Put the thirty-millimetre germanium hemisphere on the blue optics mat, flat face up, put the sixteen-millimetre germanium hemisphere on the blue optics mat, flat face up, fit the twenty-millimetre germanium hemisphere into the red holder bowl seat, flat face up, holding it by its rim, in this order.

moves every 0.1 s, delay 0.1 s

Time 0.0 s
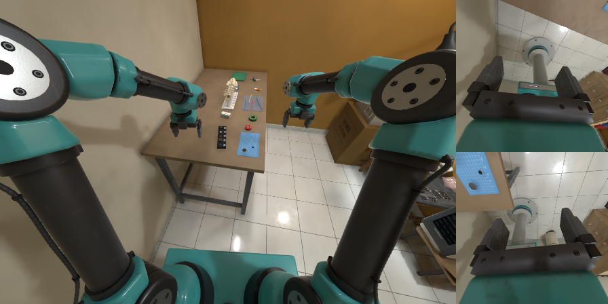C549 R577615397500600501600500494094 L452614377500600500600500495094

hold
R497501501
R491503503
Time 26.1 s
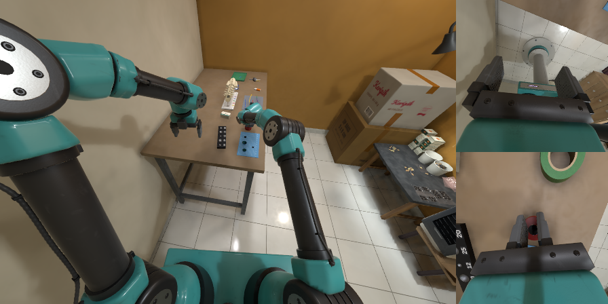C549 R532667466495586552599500511019 L452614377500600500600500495094

hold
hold
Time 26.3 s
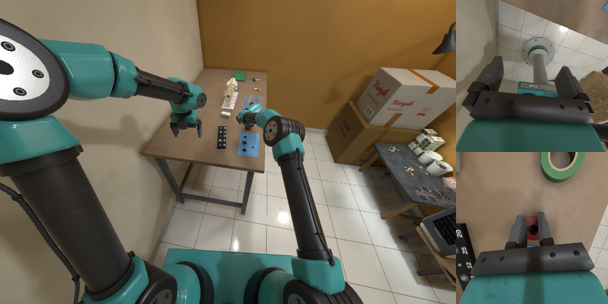C549 R532667466494585552599500511032 L452614377500600500600500495094

hold
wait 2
R500495500
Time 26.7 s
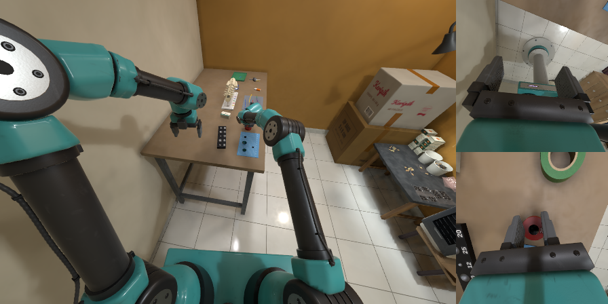C549 R532667466494585552599500511032 L452614377500600500600500495094

R500488499500500500514
R503481497
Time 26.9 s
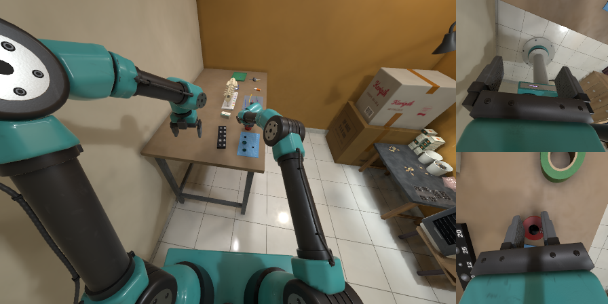C549 R532665466494585552599501511035 L452614377500600500600500495094

R506477495500500500536
R512474491
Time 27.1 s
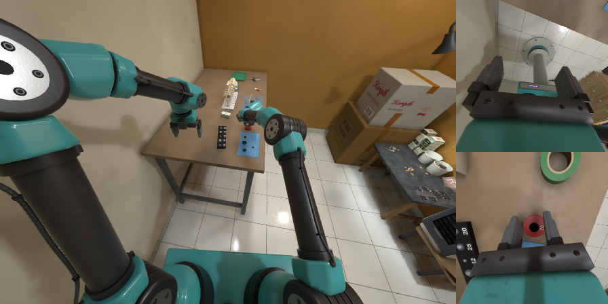C549 R533660465494585552599501511053 L452614377500600499600500495094

R517473486499500500540
R522473482499500500532
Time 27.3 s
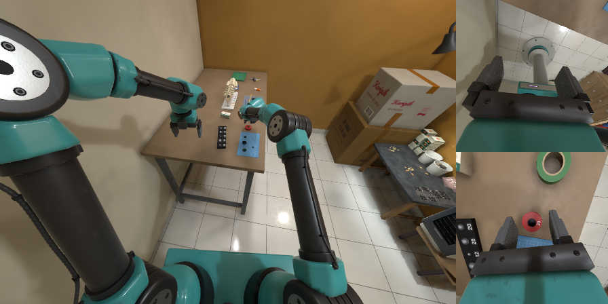C549 R535656463494585552599500511066 L452614377500600499600500495094

R523475480
R522478482
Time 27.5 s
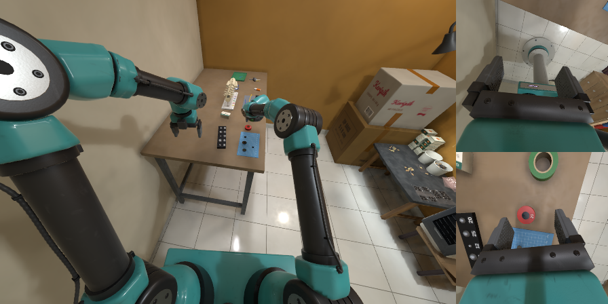C549 R541649458494586551599500511089 L452614377500600499600500495094

R518482485
R512489490
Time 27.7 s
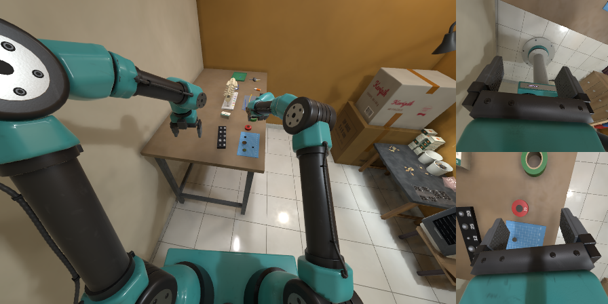C549 R545644455494586551599501511094 L452614377500600499600500495094

R507493494
R503497497
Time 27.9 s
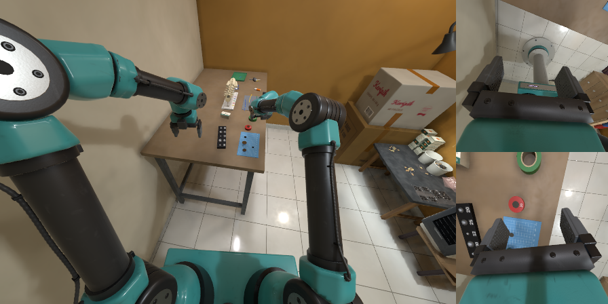C549 R547643453494586551599501511094 L452614377500600499600500495094

R501498499
hold
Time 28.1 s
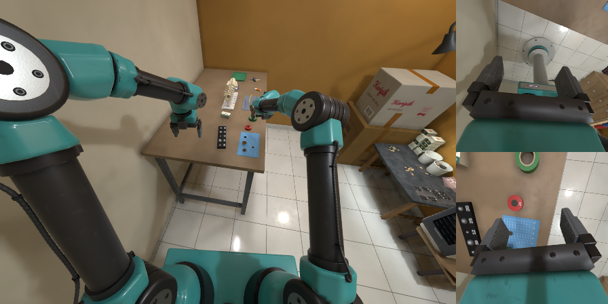C549 R547643453494586551599501511094 L452614377500600499600500495094

hold
hold
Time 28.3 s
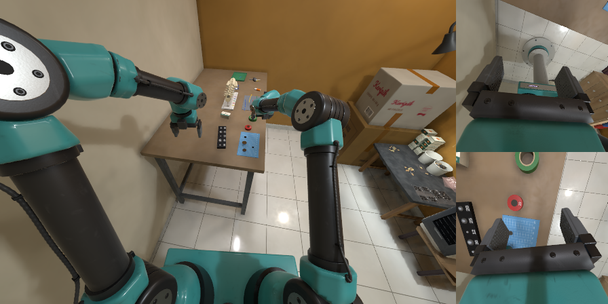C549 R548642453494586551599501511094 L452614377500600500600500495094

hold
hold
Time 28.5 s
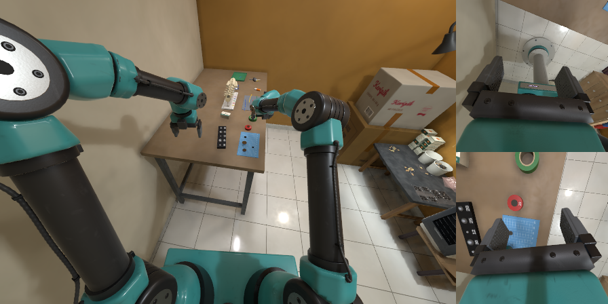C549 R547642453494586551599501511094 L452614377500600500600500495094

hold
hold
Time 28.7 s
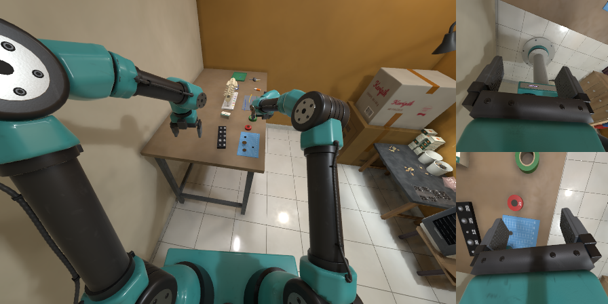C549 R547642453494586551599501511094 L452614377500600500600500495094

hold
hold
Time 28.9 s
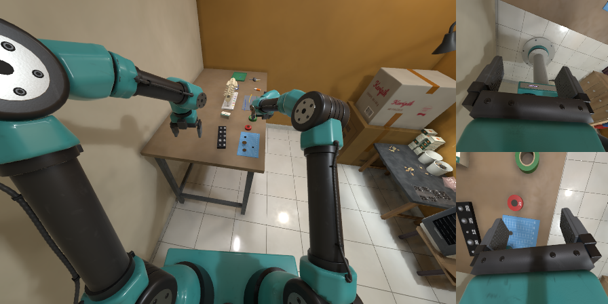C549 R547642453494586551599501511094 L452614377500600500600500495094

done
